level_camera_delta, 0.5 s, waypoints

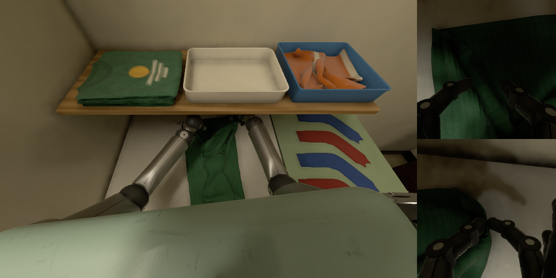R 176 709 576, -1 86 50, 98 -8 16, 0, tips 0 -9 146, 23 85 142, 0 8 148, -23 81 144. L -73 699 491, -4 88 47, 100 6 -4, 34, tips 0 27 145, 23 -102 129, 0 -25 146, -23 -102 129. Base. Head -6 59. Camera 1512, 0 86 52, 100 0 0

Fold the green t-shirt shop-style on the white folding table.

R500500500t500534476i500500500m500452460r500500500 L500508496500487499488t500493499i500501500m500508498r500500501 B500500500
